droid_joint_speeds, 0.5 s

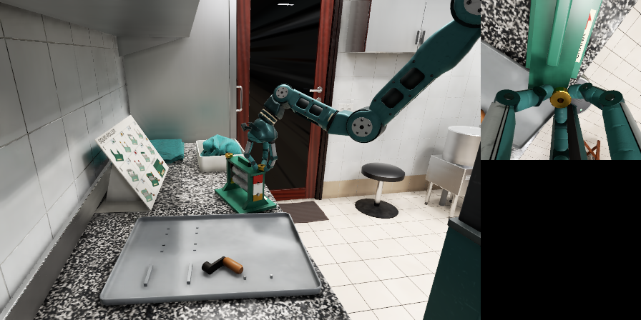R joints -41 28 82 29 -82 135, 420 364 1005, 0 -1 -100, -1 -100 1, 24, tips 0 -21 152, 17 10 151, -17 10 151. Torso joints 832. Base. Camera -486 631 1358, 92 -20 -33, -21 -98 1

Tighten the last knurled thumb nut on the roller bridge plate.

[-0.11, -0.09, 0.15, -0.53, 0.25, 0.87, 0.94, 0.000, -0.001, 0.000, 0.003, 0.002, 0.002, -0.001, 0.002, 0.002, 0.000, 0.000, 0.000, 0.000]
